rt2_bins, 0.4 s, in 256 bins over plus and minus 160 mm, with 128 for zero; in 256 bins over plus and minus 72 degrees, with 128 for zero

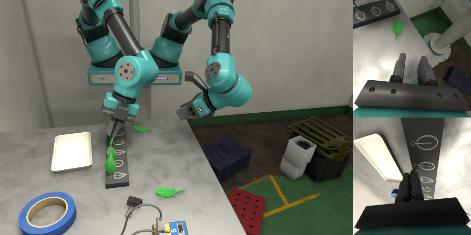R 753 -68 67, 16 -37 -92, -8 92 -38, 5. L 681 160 84, -42 -68 -61, -85 53 0, 28. Camera 1424 16 504, -85 14 -51, 13 99 5

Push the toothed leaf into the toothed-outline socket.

0 130 127 123 128 128 128 254 128 128 128 128 128 128 179
